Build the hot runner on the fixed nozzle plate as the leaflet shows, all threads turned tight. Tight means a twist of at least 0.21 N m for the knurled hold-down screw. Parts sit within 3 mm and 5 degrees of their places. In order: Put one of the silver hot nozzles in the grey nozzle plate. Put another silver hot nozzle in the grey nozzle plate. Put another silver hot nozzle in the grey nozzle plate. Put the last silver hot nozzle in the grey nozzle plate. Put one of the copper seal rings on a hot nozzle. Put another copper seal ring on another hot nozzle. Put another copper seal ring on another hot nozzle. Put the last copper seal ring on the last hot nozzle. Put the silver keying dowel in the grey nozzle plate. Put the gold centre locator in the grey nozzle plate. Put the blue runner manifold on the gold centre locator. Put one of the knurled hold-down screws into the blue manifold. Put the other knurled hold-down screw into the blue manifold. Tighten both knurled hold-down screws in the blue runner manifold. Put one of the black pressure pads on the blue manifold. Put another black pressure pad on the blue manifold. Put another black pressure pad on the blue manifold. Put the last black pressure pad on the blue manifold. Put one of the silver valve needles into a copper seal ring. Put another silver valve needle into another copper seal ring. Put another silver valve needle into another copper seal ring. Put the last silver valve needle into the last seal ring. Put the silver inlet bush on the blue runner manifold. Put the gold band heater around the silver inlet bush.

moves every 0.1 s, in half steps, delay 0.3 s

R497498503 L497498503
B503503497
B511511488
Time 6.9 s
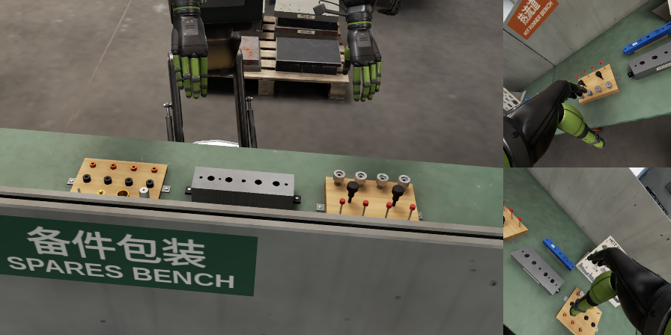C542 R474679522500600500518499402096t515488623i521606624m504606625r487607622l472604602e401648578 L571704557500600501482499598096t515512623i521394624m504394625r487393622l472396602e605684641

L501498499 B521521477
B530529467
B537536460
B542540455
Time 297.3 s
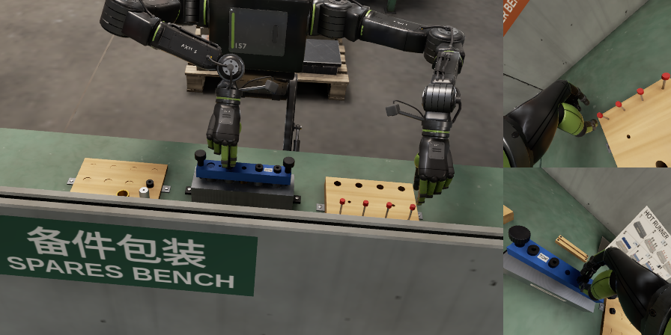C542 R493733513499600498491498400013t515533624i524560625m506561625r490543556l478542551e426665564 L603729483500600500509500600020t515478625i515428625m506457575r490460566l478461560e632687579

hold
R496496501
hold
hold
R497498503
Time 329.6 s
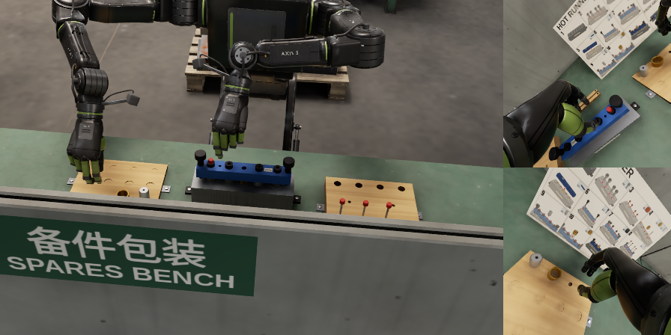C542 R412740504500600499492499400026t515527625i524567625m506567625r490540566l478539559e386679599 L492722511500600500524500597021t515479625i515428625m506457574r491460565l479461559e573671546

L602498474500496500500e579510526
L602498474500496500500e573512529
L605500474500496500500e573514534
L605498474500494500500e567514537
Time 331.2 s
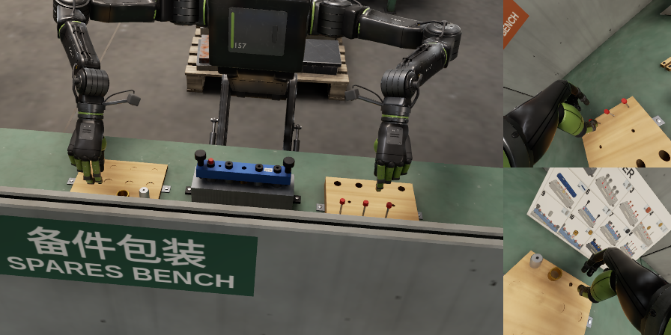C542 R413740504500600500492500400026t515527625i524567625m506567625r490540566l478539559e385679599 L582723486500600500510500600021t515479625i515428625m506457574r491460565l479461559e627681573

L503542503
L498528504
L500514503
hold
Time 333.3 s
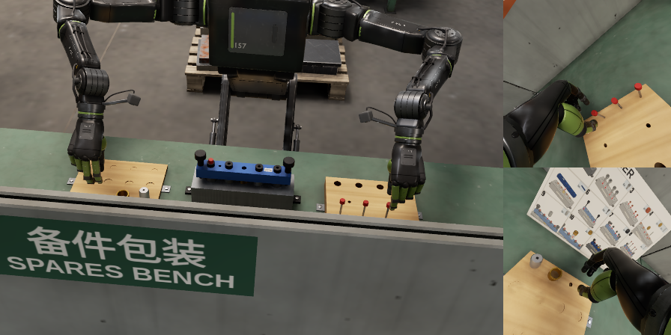C542 R413740504500600499492499400026t515527625i524567625m506567625r490540566l478539559e385679599 L589735484500600500508500600021t515479625i515428625m506457574r491460565l479461559e630686576

L500508503t500495500
Li500505500
Lt500496500i500505500
Lt500495500i500505500
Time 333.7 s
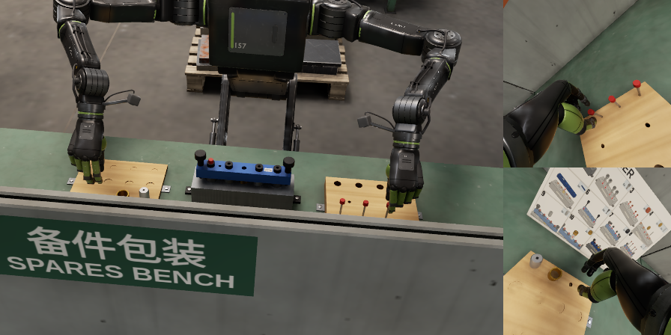C542 R413740504500600499492499400026t515527625i524567625m506567625r490540566l478539559e385679599 L589739484500600500508500600013t515472625i516432625m506457574r491460565l479461559e630688575

Li500505500
Lt499495500i500505500
Lt500499500i500501500
Lt500495498i501505498m500500499
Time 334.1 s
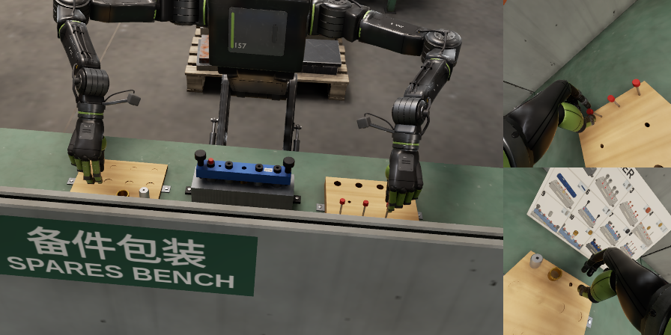C542 R413740504500600499492499400026t515527625i524567625m506567625r490540566l478539559e385679599 L589740485500600500508500600005t515467625i516438626m506457574r491460565l479461559e630688575

L501500501t501490496i501509496m500500497r500499498l500500498
Lt501488496i502511496r500500497l501500497
Lm500500497
Lm500500497r499500497l501499497
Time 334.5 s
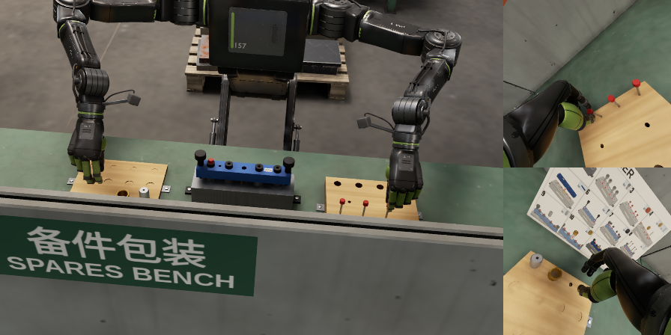C542 R413740504500600499492499400026t515527625i524567625m506567625r490540566l478539559e385679599 L589740485499600500508500600002t515465625i516440626m506457574r491460565l479461559e630688575

Lm500500497l502501499
hold
Lr500500499l501501500
Ll501501500
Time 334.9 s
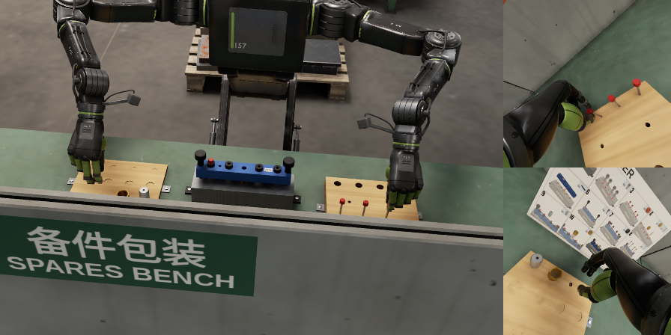C542 R413740504500600499492499400026t515527625i524567625m506567625r490540566l478539559e385679599 L589740484499600500508500600000t515464624i516441625m506456570r490460562l479461556e630688575

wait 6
L499484501
L499470501
L500448503
L500432503e496474498
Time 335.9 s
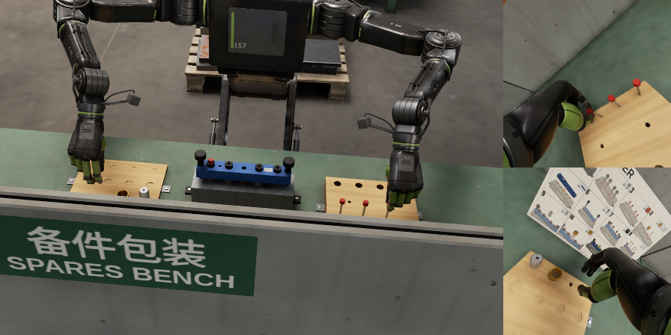C542 R413740504500600499492499400026t515527625i524567625m506567625r490540566l478539559e385679599 L589740485500600500508500600000t515464624i516441625m506456568r490460561l480463556e630688575

L500422503e493470495
L499422501e492474494
L500424500e491476492
L497424503e490472495
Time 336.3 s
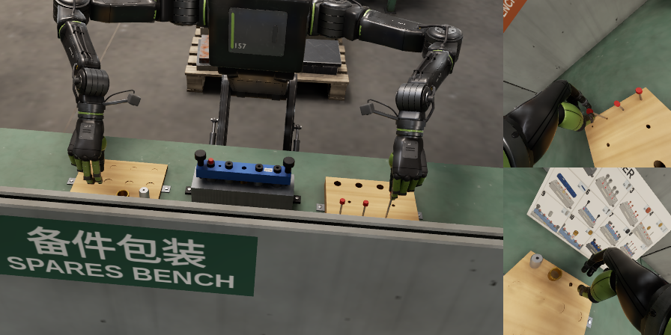C542 R413740504500600500492500400026t515527625i524567625m506567625r490540566l478539559e385679599 L589728485500600500508500600000t515464624i516441625m506456568r490460561l480463556e629684576

L484424506
L465430512
L436454522
L410480528
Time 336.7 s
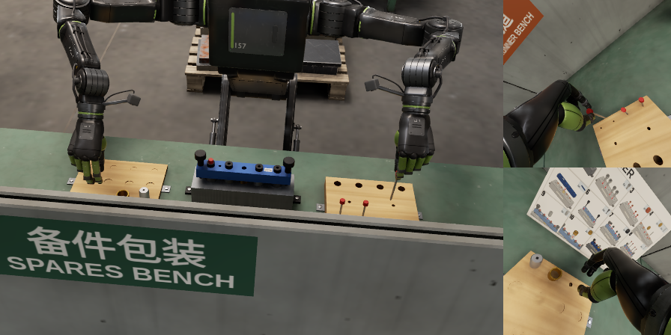C542 R413740504500600499492499400026t515527625i524567625m506567625r490540566l478539559e385679599 L588712485499600500508500600000t515464624i516441625m506456568r490460561l480463556e628679575

L399494531
L397496532e469480474
L397498532e462474472
L396498533
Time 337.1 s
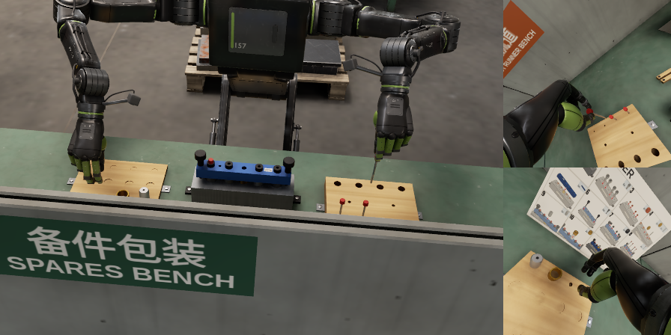C542 R413740504500600499492499400026t515527625i524567625m506567625r490540566l478539559e385679599 L573704489500600500508500600000t515464624i516441625m506456568r490460561l480463556e624674572

L396500533
L397498532
L397498532500502503500e441478467
L399498533e435474469
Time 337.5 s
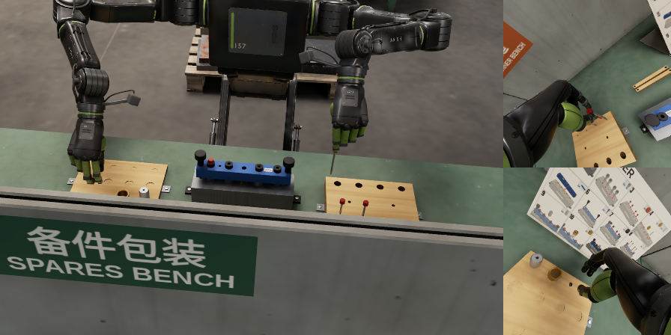C542 R413740504500600499492499400026t515527625i524567625m506567625r490540566l478539559e385679599 L550704496500600500508500600000t515464624i516441625m506456568r490460561l480463556e616669565

L399498533
L399498533
L400498532
L400498532e413480480
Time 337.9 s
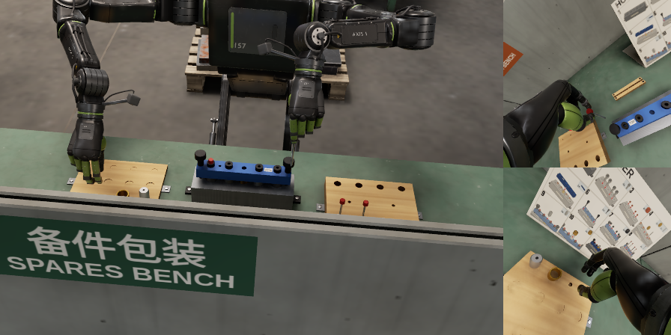C542 R413740504500600499492499400026t515527625i524567625m506567625r490540566l478539559e385679599 L527704503499600500509500600000t515464624i516441625m506456568r490460561l480463556e603664558

L402498534
L407502531499500501500
L438520520
L471538512
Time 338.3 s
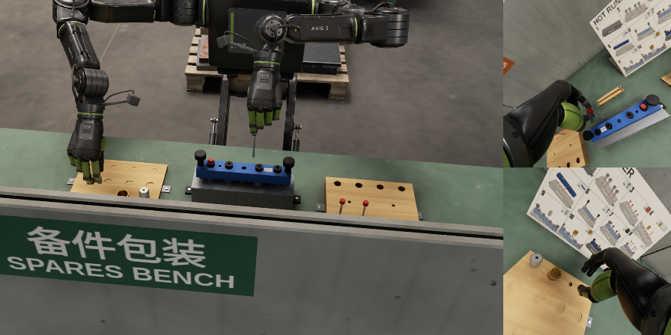C542 R412740504500600500492500400026t515527625i524567625m506567625r490540566l478539559e385679599 L505704509499600500509500600000t515464624i516441625m506456568r490460561l480463556e585660552

L494536505
L501522501
hold
hold
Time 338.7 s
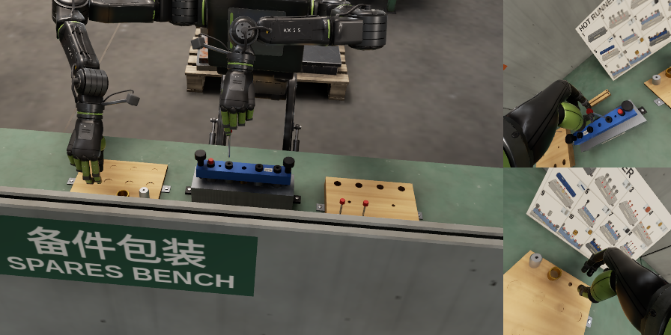C542 R412740504500600499492499400026t515527625i524567625m506567625r490540566l478539559e386679599 L493710513499600499509501600000t515464624i516441625m506456568r490460561l480463556e573661550

hold
L503498503
hold
hold
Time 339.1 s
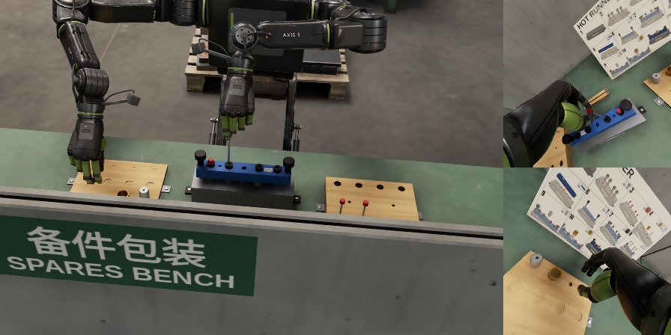C542 R412740504500600499492499400026t515527625i524567625m506567625r490540566l478539559e386679599 L493712513499600499509501600000t515464624i516441625m506456568r490460561l480463556e572663549

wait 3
L501504501
L501510501
L503508503
L503504503
hold
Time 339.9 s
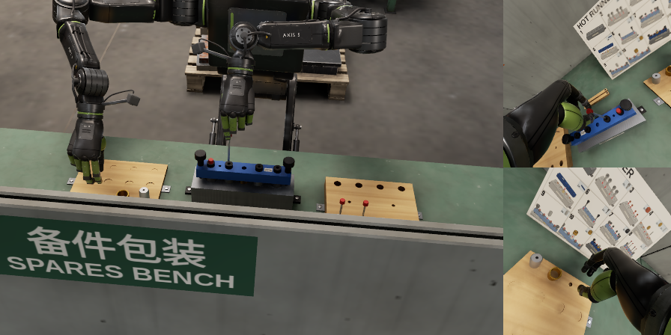C542 R412740504500600499492499400026t515527625i524567625m506567625r490540566l478539559e386679599 L493712513499600499509501600000t515464624i516441625m506456568r490460561l480463556e572663549

L501502501
L501504501
L504504502e499496501
L504502502
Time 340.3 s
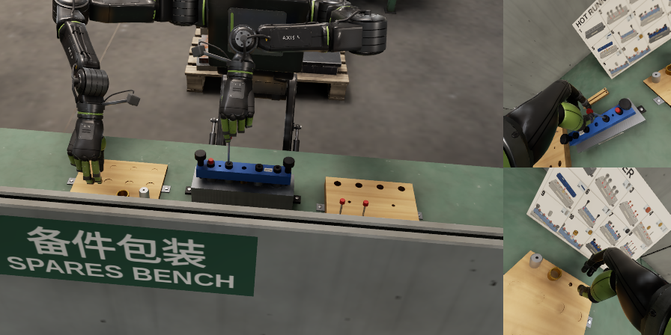C542 R412740504500600499492499400026t515527625i524567625m506567625r490540566l478539559e386679599 L493714513499600499509501600000t515464624i516441625m506456568r490460561l480463556e572664549

hold
hold
hold
hold
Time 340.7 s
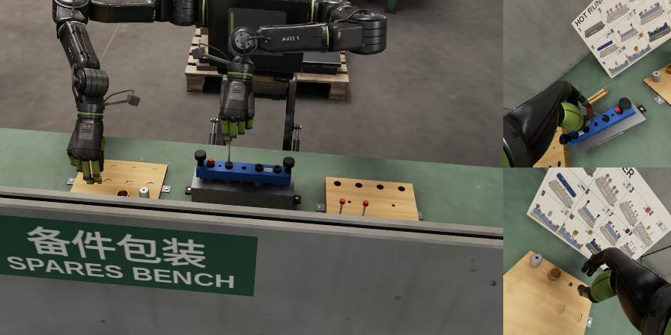C542 R412740504500600499492499400026t515527625i524567625m506567625r490540566l478539559e386679599 L493715513499600499509501600000t515464624i516441625m506456568r490460561l480463556e573663549

hold
L504498502
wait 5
L503506503
L503516503
L501526501
L503534500
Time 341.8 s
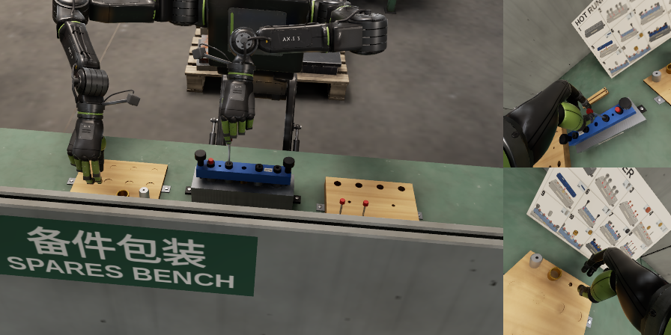C542 R412740504500600499492499400026t515527625i524567625m506567625r490540566l478539559e386679599 L493715513499600499509501600000t515464624i516441625m506456568r490460561l480463556e573663549

L503536503
L503536503
L503534503
L501534501
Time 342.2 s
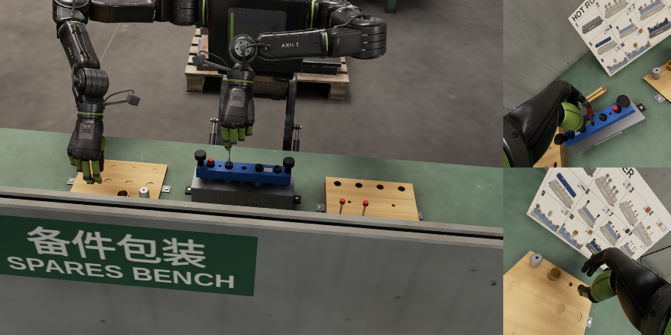C542 R412740504500600499492499400026t515527625i524567625m506567625r490540566l478539559e386679599 L493721513499600499509501600000t515464624i516441625m506456568r490460561l480463556e573666548

L501532501
L504528502e495510497
L504520502
L501508501
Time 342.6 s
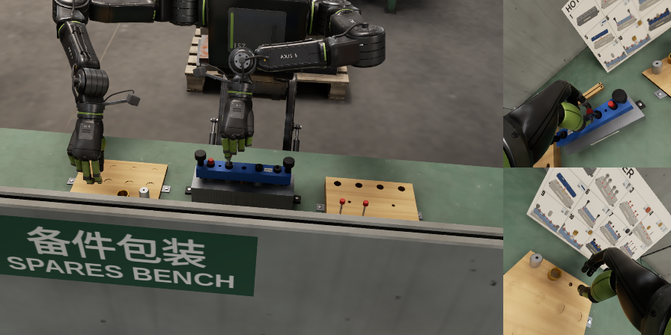C542 R412740504500600499492499400026t515527625i524567625m506567625r490540566l478539559e386679599 L493729513499600499509501600000t515464624i516441625m506456568r490460561l480463556e572671546

hold
hold
hold
L503498503t501495499i501505499l500500501
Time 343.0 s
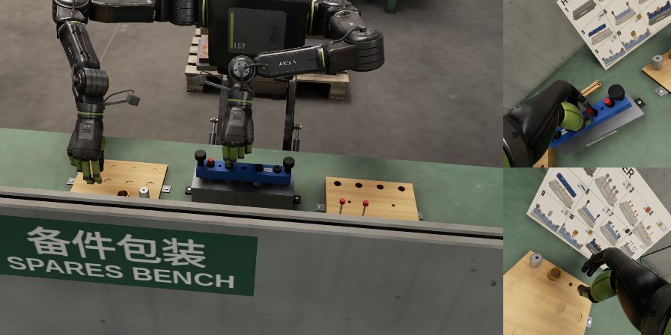C542 R412740504500600499492499400026t515527625i524567625m506567625r490540566l478539559e386679599 L493734513499600499509501600000t515464624i516441625m506456568r490460561l480463556e572672546

Lt499500500i500501500l500500501
Lt500502500i500498500l501500500
Lt500504500i499496500l501500500
Lt500512500i499489500m500500502r500500501l500500501
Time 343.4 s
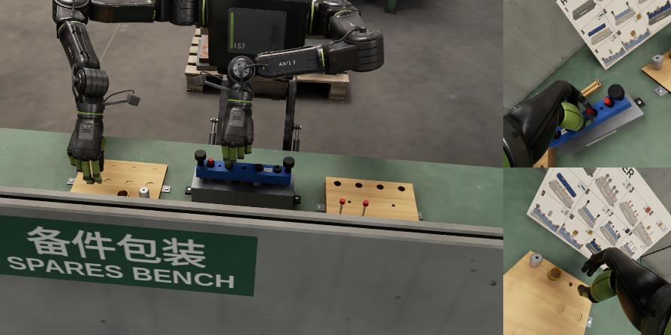C542 R412740504500600499492499400026t515527625i524567625m506567625r490540566l478539559e386679599 L493734513499600499509501600001t515464624i516440625m506456568r490460561l480463556e572672546

Lt500513500i499488500r500500502l499499502
Lt500510500i499492500m500501503r500499503
Lt500504500m500501503r500499503l500499502
Lm500500502r500500502
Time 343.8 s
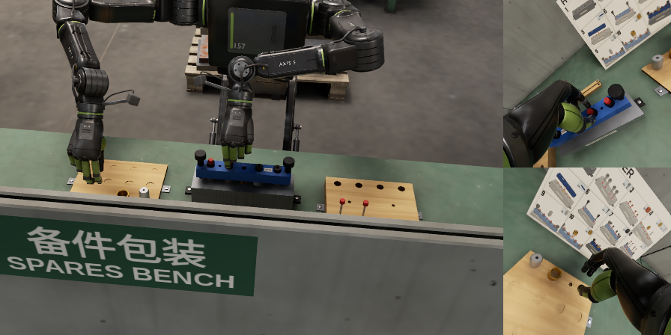C542 R412740504500600499492499400026t515527625i524567625m506567625r490540566l478539559e386679599 L493734513499600499509501600012t515472625i516434626m506456569r490460561l480463556e572672546

Lm500500502r500500502
Lm500499502l500499501
hold
Lr500500501
hold
L501490501
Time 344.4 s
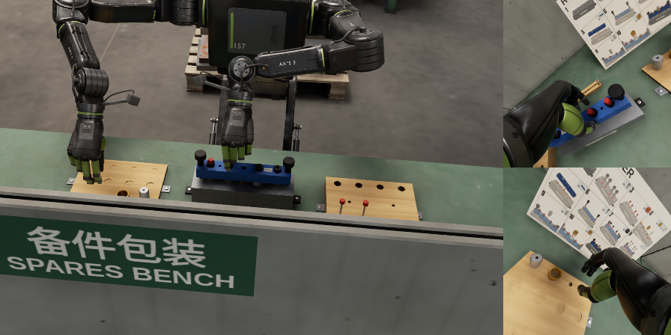C542 R412740504500600499492499400026t515527625i524567625m506567625r490540566l478539559e386679599 L493734513499600499509501600021t515478625i515428625m506457573r490459565l479461559e572672546

L501478501
L511462498
L532446491
L561452484
L587474474e574490517
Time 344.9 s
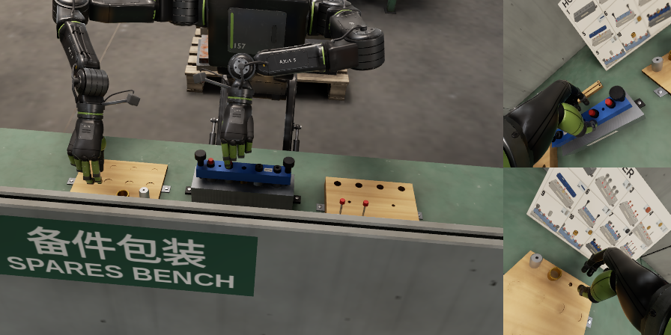C542 R412740504500600499492499400026t515527625i524567625m506567625r490540566l478539559e386679599 L493731513499600499509501600021t515478625i515428625m506456574r490459566l479461560e572672546

L603492468
L607498467501500499500
L607500467
L607498467e577512533
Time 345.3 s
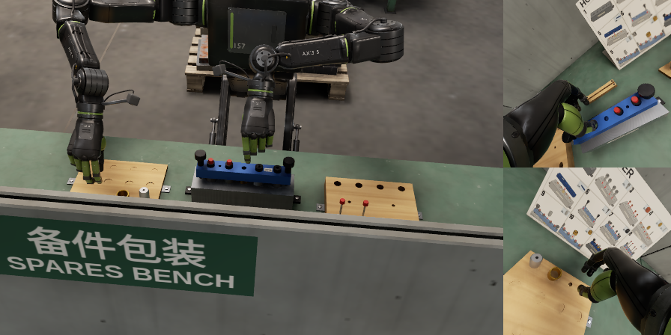C542 R413740504500600499492499400026t515527625i524567625m506567625r490540566l478539559e386679599 L507724508499600499509501600021t515478625i515428625m506456574r490459566l479461560e584668549

L607498467e571512536
L607496467e567516537
L607498467e559516536
L607500467
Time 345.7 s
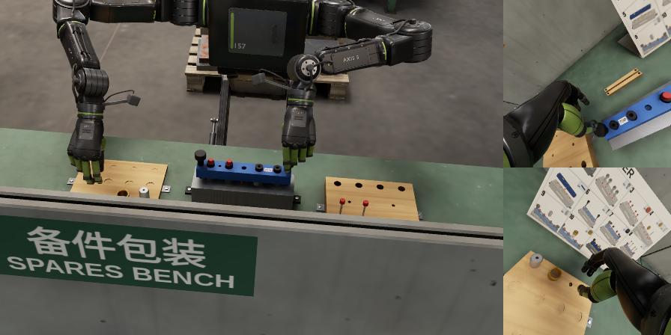C542 R413740504500600499492499400026t515527625i524567625m506567625r490540566l478539559e385679599 L531724501499600500509500600021t515478625i515428625m506456574r490459566l479461560e602671555

L607498467
L607498467499498499500
L598504469
L587518474e524516521
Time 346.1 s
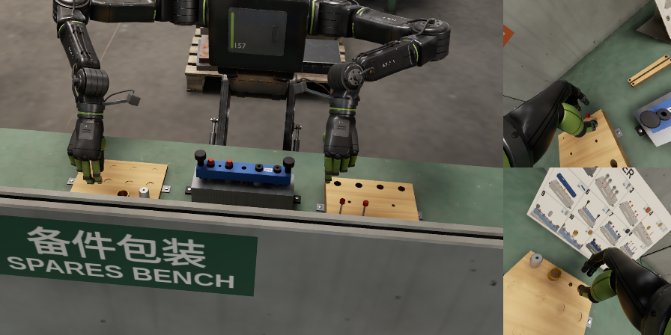C542 R413740504500600499492499400026t515527625i524567625m506567625r490540566l478539559e385679599 L554724493499600500509500600021t515478625i515428625m506456574r490459566l479461560e616675564

L561534481e516512515
L530546492
L507544499
L500530503
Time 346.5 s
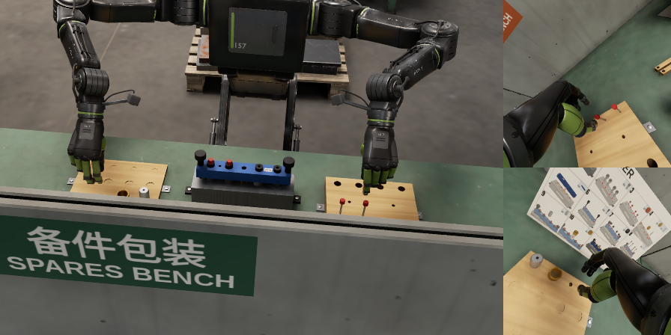C542 R413740504500600499492499400026t515527625i524567625m506567625r490540566l478539559e385679599 L574727486500600500508500600021t515478625i515428625m506456574r490459566l479461560e624679570

L498514504500500500500
L500504503
hold
hold
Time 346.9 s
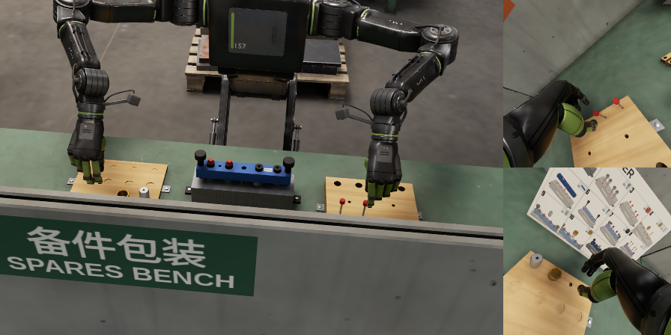C542 R413740504500600499492499400026t515527625i524567625m506567625r490540566l478539559e385679599 L576735486500600500508500600021t515478625i515428625m506456574r490459566l479461560e625682571

hold
hold
hold
L499498501
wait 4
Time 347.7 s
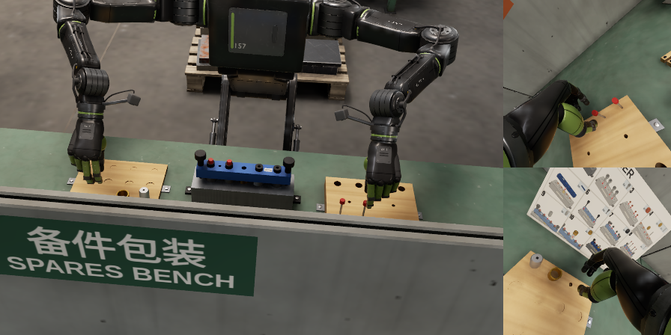C542 R413740504500600499492499400026t515527625i524567625m506567625r490540566l478539559e385679599 L576735485500600500508500600021t515478625i515428625m506456574r490459566l479461560e625682571

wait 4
L500506503t500494500i500505500
L497516503
L497520503i500506500
L500518503t500495500i500506500
Lt500495500i500506500
L501502501t500495500i500506500
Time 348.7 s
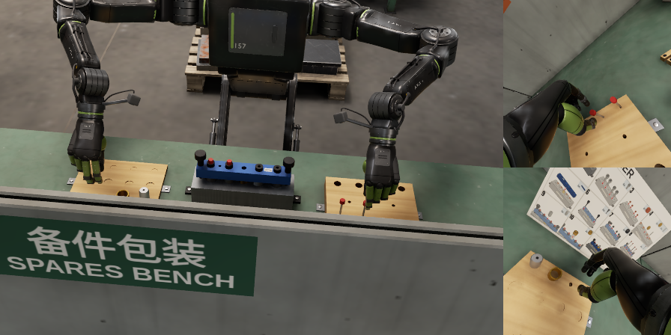C542 R413740504500600499492499400026t515527625i524567625m506567625r490540566l478539559e385679599 L575738486500600500508500600015t515474625i515432626m506456574r490459566l479461560e625683570

Lt500495500i501506500
Lt500495500i501506500
Lt500495500i501506500
Lt500498499i500503499
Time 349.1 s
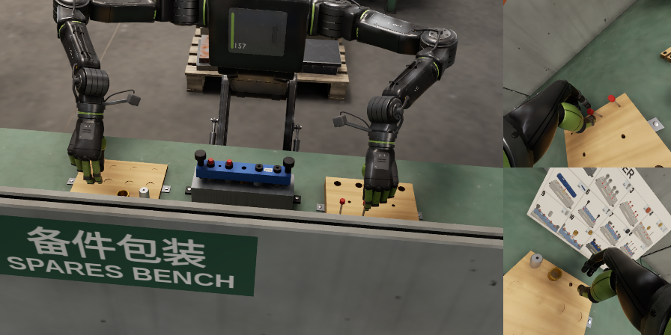C542 R413740504500600499492499400026t515527625i524567625m506567625r490540566l478539559e385679599 L575740486500600500508500600006t515468625i515439626m506456574r490459566l479461560e625684570

Lt501494497i501507497m500500499r500500499l500500499
Lt501489496i502511496m500500497r500500497l500500497
Lt501487496i502511496l501500497
Lm500500497r500500497
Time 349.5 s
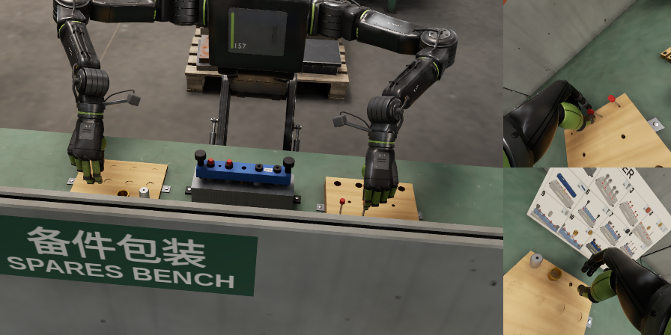C542 R413740504500600499492499400026t515527625i524567625m506567625r490540566l478539559e385679599 L575740486500600500508500600003t515467625i516442626m506456574r490459566l479461560e625684570

Lm500500497r500500498l502501499
Lt501489497
hold
Ll501501500
hold
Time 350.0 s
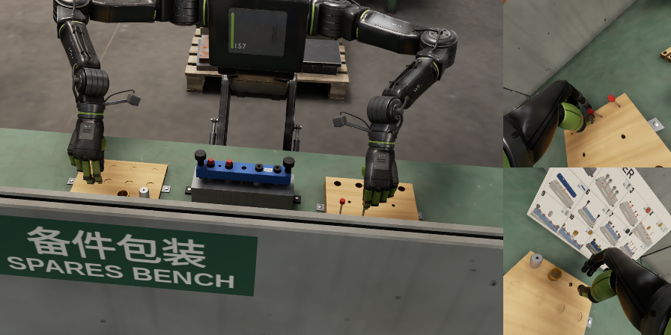C542 R413740504500600499492499400026t515527625i524567625m506567625r490540566l478539559e385679599 L575740486500600500508500600001t515465624i516443625m506456571r490460563l479461557e625684570

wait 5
L500484503
L500468503
L500446503
L501430501
L501422501
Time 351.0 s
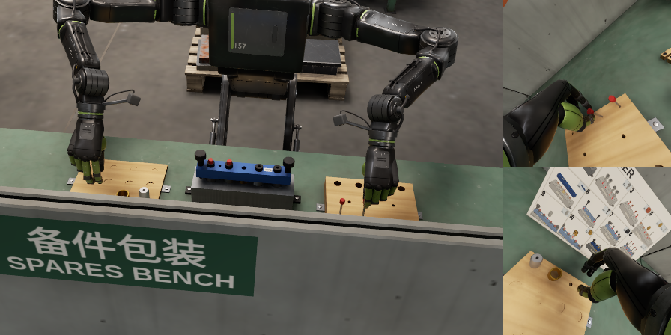C542 R413740504500600499492499400026t515527625i524567625m506567625r490540566l478539559e385679599 L575738486500600500508500600001t515465624i516443625m507456569r491460562l480462556e625684570

L499422501e493466501
L499422501
L497422503
L482426510
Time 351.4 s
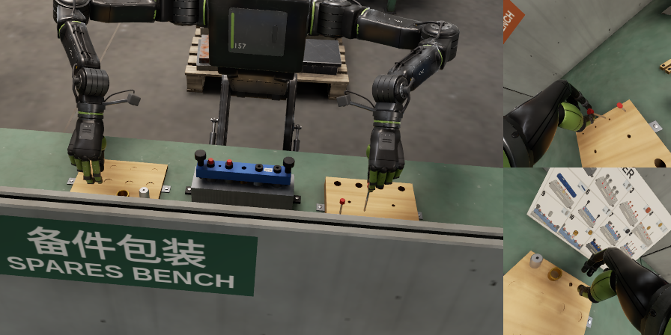C542 R413740504500600499492499400026t515527625i524567625m506567625r490540566l478539559e385679599 L575723486500600500508500600001t515465624i516443625m507456569r491460562l480462556e625680571

L461432519
L430456530
L408482538501500501500e470474481
L400496541e463474476
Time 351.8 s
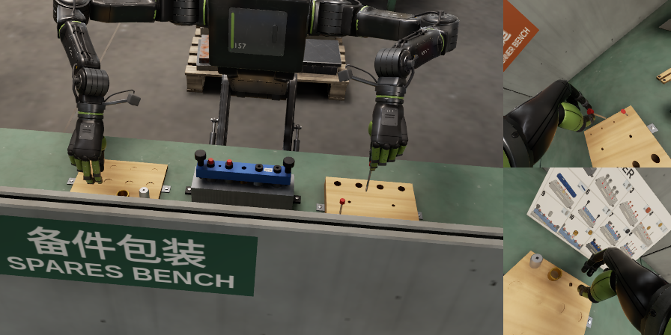C542 R413740504500600499492499400026t515527625i524567625m506567625r490540566l478539559e385679599 L573707487500600500508500600001t515465624i516443625m507456569r491460562l480462556e623673571

L398498542e461478473
L400498543e455476473
L398498545500500503500
L400498543
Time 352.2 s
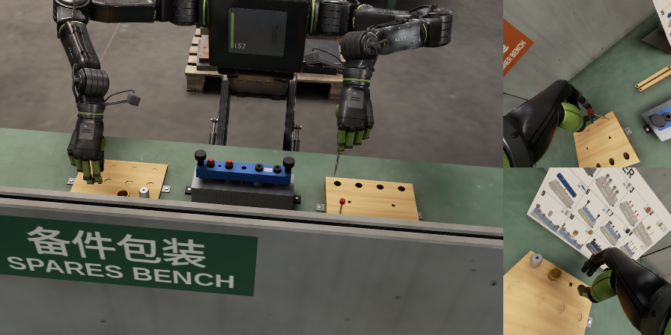C542 R413740504500600500492500400026t515527625i524567625m506567625r490540566l478539559e385679599 L553704495499600501508500600001t515465624i516443625m507456569r491460562l480462556e617667567

L400498543501502501500
L401498542501502501500e431476473
L407502540e432478477
L436520530500500503500e452494481
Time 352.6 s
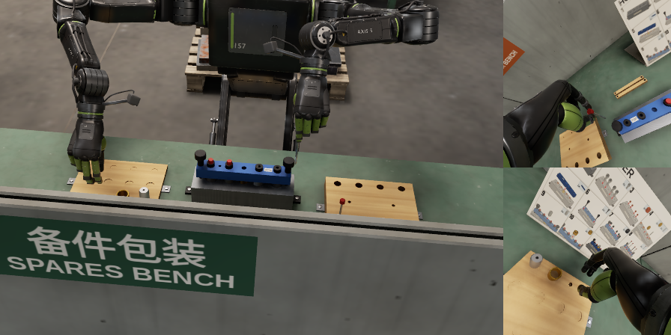C542 R413740504500600499492499400026t515527625i524567625m506567625r490540566l478539559e385679599 L530704504499600500508500600001t515465624i516443625m507456569r491460562l480462556e606662561

L466538516
L491536505
L501524501
hold
